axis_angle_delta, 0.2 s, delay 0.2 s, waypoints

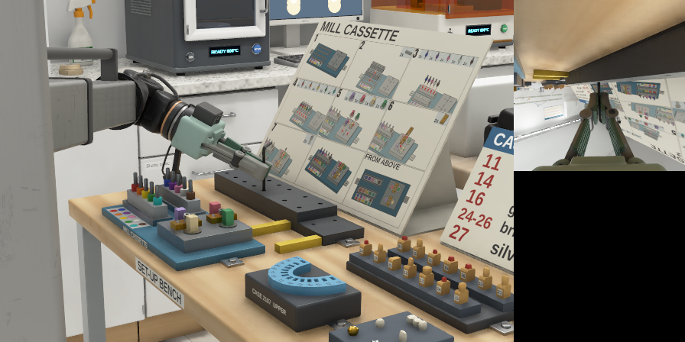R 554 -657 64, -70 -58 -42, 64 -77 0, 4. Camera -529 -24 390, 84 -49 -25, -50 -86 -1

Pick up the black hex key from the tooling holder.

position: 0.1 0.2 0.0; rotation: 0.82 -0.45 0.35 0.6; gripper: 2.2
